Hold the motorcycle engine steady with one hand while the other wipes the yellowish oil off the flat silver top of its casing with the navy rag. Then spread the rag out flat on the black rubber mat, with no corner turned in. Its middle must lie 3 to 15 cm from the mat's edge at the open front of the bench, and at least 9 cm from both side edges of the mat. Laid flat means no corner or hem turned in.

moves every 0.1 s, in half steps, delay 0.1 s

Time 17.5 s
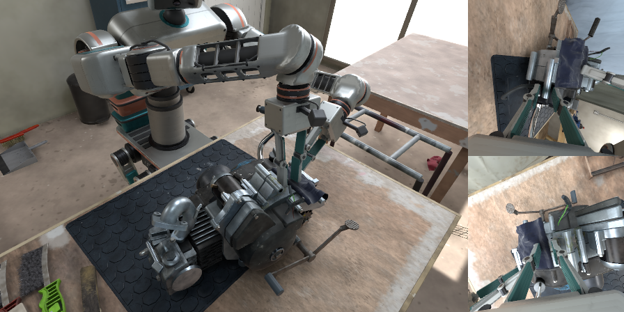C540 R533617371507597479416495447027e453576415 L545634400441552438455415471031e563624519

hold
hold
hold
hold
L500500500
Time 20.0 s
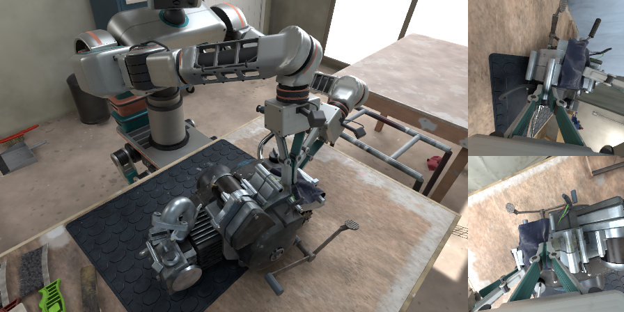C540 R533618371507597479416495447002e453577415 L545635399441552438456415470017e562624518

hold
hold
hold
hold
R500490500498500501500
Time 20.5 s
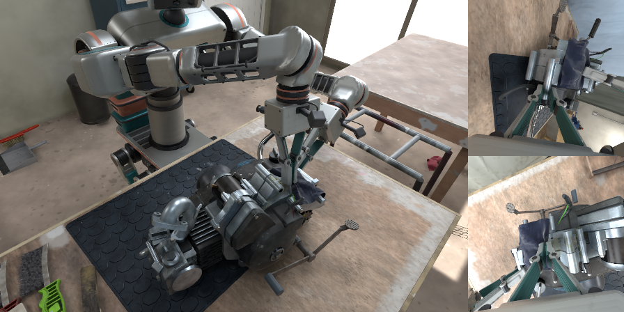C540 R533618371508598479416495447002e453577415 L545635399441552438456415470017e562624518

R498474499493498502500
R495440503486498504500
R489410503479498508500
R475388501474498511500
R458386494472498517500
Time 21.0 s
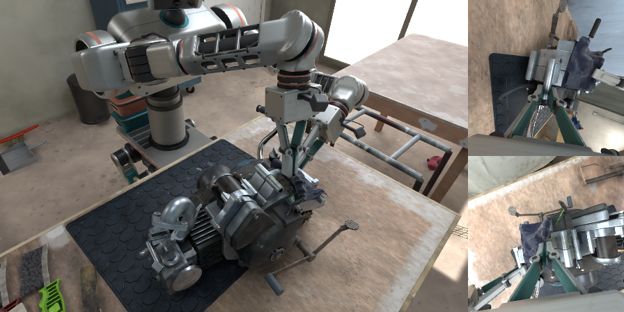C540 R532609371506596472416489446002e454571418 L545635399441552438456415470017e563624518

R442398485473498519500
R435418481480498519500
R437454475485500514500
R443488475493500510500
R465514483
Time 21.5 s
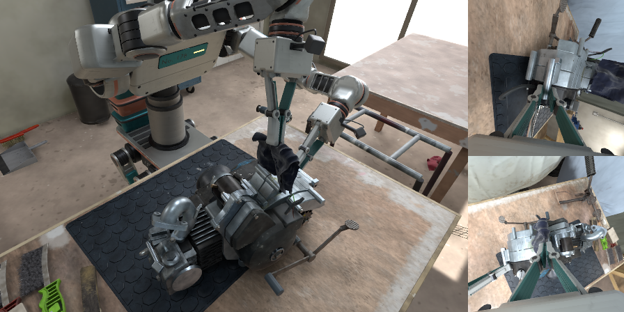C540 R521588368495589455420470449002e448559421 L545635399441552438456415470017e562624518

R489522495
R512526508
R525532516
R521542513
R509548505
